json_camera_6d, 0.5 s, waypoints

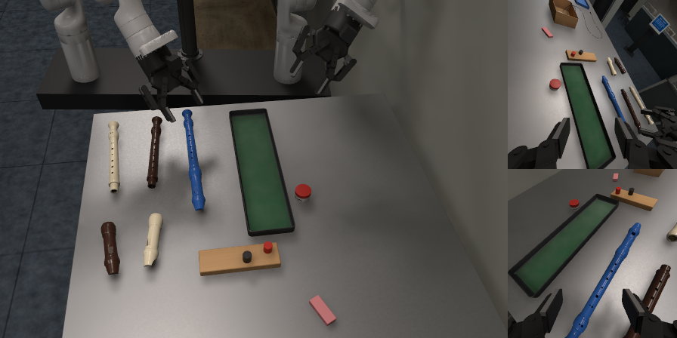R -163 -145 1049, 47 83 29, -72 56 -42, 75. L 119 -198 961, -53 84 9, -83 -50 -24, 59. Camera 1649, 3 -66 -75
{"right": {"position": [-0.163, -0.145, 1.049], "rotation": [0.513, 0.012, -0.859, -0.717, 0.556, -0.420], "gripper": 0.075}, "left": {"position": [0.119, -0.198, 0.961], "rotation": [0.156, 0.207, -0.966, -0.831, -0.501, -0.241], "gripper": 0.059}}

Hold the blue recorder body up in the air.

{"right": {"position": [-0.159, -0.137, 1.081], "rotation": [0.150, -0.087, -0.985, -0.976, 0.149, -0.162], "gripper": 0.055}, "left": {"position": [0.063, -0.139, 0.926], "rotation": [0.607, 0.186, -0.773, -0.689, -0.361, -0.628], "gripper": 0.055}}
